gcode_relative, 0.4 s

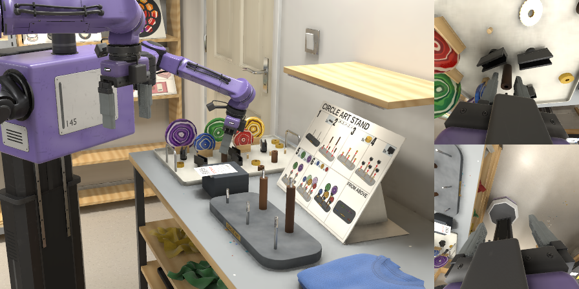R 404 -129 359, 0 0 -100, 0 -100 0, 94. L 137 582 56, -24 -14 -96, 48 -87 0, 36. Base. Camera 1250 -943 665, -57 76 -30, 80 60 0

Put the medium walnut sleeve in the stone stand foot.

T2 G91 G1 X0.0 Y0.1 Z-0.3 A0.0 B0.0 C0.0 S23.2
